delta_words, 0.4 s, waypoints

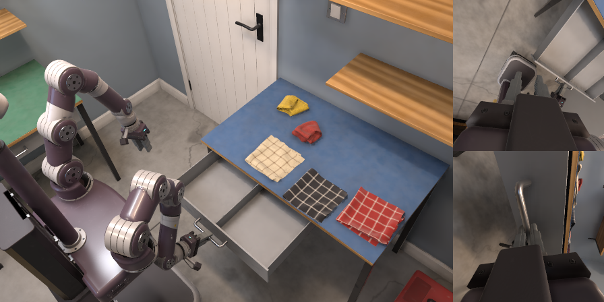R -203 1392 734, 65 43 63, 30 -90 31, 12. L -440 1138 1011, 14 99 -3, 93 -14 -34, 30. Base. Camera 2066, -7 76 65, 100 9 0

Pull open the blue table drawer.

R left 9 near 7 tipaway 0 close 12 L right 0 B500500500
